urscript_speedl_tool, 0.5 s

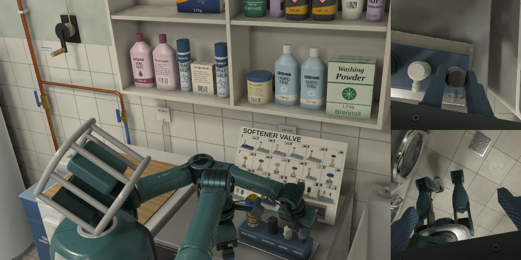R 0 747 808, 0 100 0, 20 0 -98, 110. L 267 990 1177, 25 91 33, 79 1 -62, 26. Base. Camera 1092, -4 45 89, 100 9 0

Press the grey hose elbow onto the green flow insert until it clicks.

speedl(in_tool([0.000, 0.000, 0.000, 0.00, 0.00, 0.00]), a=5) # right
rq_move(0) # right
speedl(in_tool([-0.009, 0.001, 0.019, 0.00, 0.00, 0.00]), a=5) # left
rq_move(213) # left
set_base([0.000, 0.000, 0.000])
